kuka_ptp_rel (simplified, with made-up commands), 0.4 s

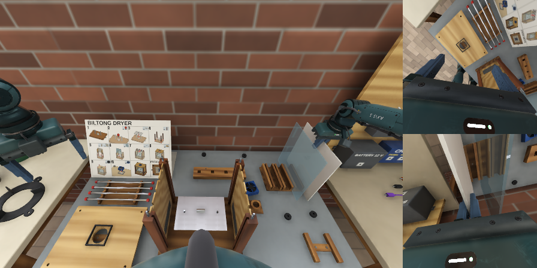R joints 88 45 -118 41 -65 59 -8, 603 -491 238, 20 1 -98, 2 100 2, 4. L joints 46 73 -32 112 84 -108 71, 390 389 372, 0 0 -100, 63 -77 0, 110. Torso joints 494. Base. Head 0 40. Camera 114 0 712, 77 0 -64, 0 -100 0

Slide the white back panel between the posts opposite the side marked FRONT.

R: PTP_REL {A1 9.01, A2 3.00, A3 -0.58, A4 5.48, A5 -3.16, A6 6.44, A7 3.34}
R: GRIP(0.0)
L: PTP_REL {A1 -0.04, A2 0.04, A3 0.01, A4 0.02, A5 0.02, A6 0.05, A7 -0.01}
